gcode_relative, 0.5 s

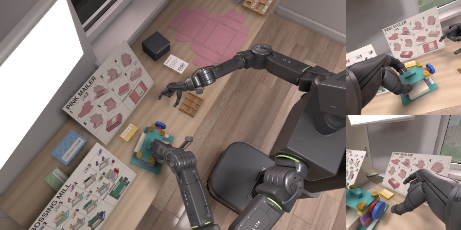R 598 100 183, 7 70 -71, 94 19 28, 44, tips 12 1 104, 13 77 106, 6 36 63, -9 34 55, -18 33 50. L 492 291 229, 7 -34 -94, -98 -20 0, 34, tips 12 -16 104, 20 -63 106, 5 -62 105, -9 -34 56, -18 -33 50. Base. Camera 339 505 1178, 19 -34 -92, -84 -53 2

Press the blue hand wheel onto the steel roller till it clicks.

M2
